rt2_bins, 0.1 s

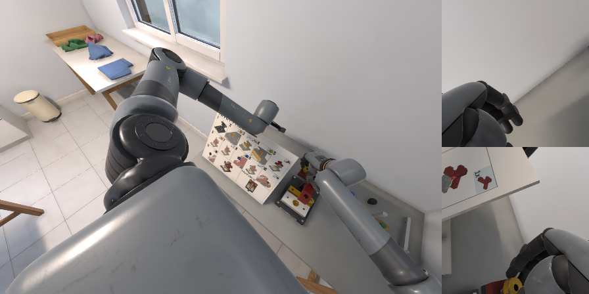R 582 40 938, 15 -9 -99, 59 80 2, 19, tips 17 27 124, 25 62 124, 6 64 125, -14 43 56. L 576 321 975, -7 18 -98, -94 -34 1, 35, tips 16 -21 124, 26 -72 125, 6 -73 125, -13 -40 67. Base. Head 50 55. Camera 96 56 1534, 37 44 -82, 77 -64 0

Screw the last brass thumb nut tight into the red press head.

0 128 128 127 128 128 128 243 128 125 129 128 128 128 128 129 129 128 128 128 128 128 128 128 128 128 164 128 128 128 128 128 128 128 128 128 128 128 128 128 128 128 128 128
